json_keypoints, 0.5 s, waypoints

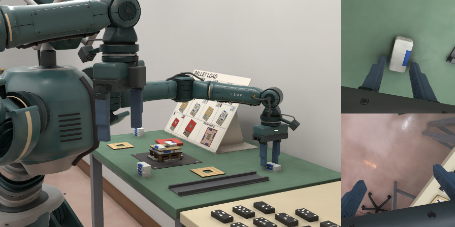R 353 -221 272, 0 0 -100, 0 100 0, 110. L 478 523 24, 0 0 -100, -57 -82 0, 40. Base. Camera 775 -974 456, -39 90 -18, 92 39 0
{"right": {"points": [353.2, -220.9, 392.2, 353.2, -285.8, 272.2, 353.2, -155.8, 272.3]}, "left": {"points": [478.3, 523.8, 144.3, 461.1, 498.9, 24.4, 494.9, 547.9, 24.2]}, "base": [0.0, 0.0, 0.000]}

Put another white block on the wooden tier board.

{"right": {"points": [353.2, -220.9, 392.2, 353.1, -285.8, 272.1, 353.1, -155.8, 272.2]}, "left": {"points": [478.1, 523.7, 144.1, 468.0, 508.6, 24.2, 487.9, 538.1, 24.1]}, "base": [-0.2, 0.0, 0.000]}
